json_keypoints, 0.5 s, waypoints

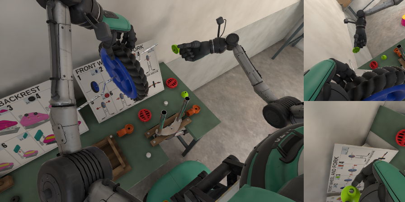R 568 -163 323, 33 94 14, 53 -6 -85, 20, tips 15 21 124, 15 67 125, 7 45 62, -10 43 56, -22 42 51. L 526 122 463, 8 -2 -100, -14 99 -3, 44, tips 15 -17 125, 21 -76 126, 4 -76 126, -12 -76 122, -28 -71 109. Base. Camera 161 280 804, 42 -34 -84, -56 -83 5
{"right": {"points": [528.2, -275.6, 306.9, 556.9, -162.1, 340.2, 578.1, -164.6, 306.1], "thumb": [15.1, 21.1, 124.5], "index": [14.9, 67.2, 125.1], "middle": [6.5, 45.4, 62.4], "ring": [-10.1, 42.6, 56.3], "little": [-22.0, 41.6, 51.2]}, "left": {"points": [515.7, 124.4, 583.0, 521.4, 153.6, 462.4, 530.1, 90.1, 464.5], "thumb": [14.6, -16.9, 124.5], "index": [20.9, -75.8, 125.6], "middle": [4.1, -76.3, 125.9], "ring": [-12.2, -75.7, 121.8], "little": [-27.8, -70.8, 109.3]}, "base": [0.0, 0.0, 0.000]}

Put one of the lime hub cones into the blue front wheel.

{"right": {"points": [526.5, -242.5, 323.0, 557.8, -131.0, 356.7, 569.5, -130.3, 334.2], "thumb": [16.1, 27.8, 123.4], "index": [16.1, 61.1, 123.6], "middle": [6.5, 44.2, 65.0], "ring": [-10.1, 42.6, 57.3], "little": [-21.6, 41.6, 51.6]}, "left": {"points": [514.2, 124.3, 585.3, 521.5, 146.4, 465.0, 528.2, 97.0, 466.6], "thumb": [17.6, -62.9, 106.5], "index": [20.2, -48.2, 117.6], "middle": [4.0, -60.9, 121.3], "ring": [-12.2, -68.2, 120.2], "little": [-27.7, -70.6, 109.3]}, "base": [0.0, 0.1, -0.001]}
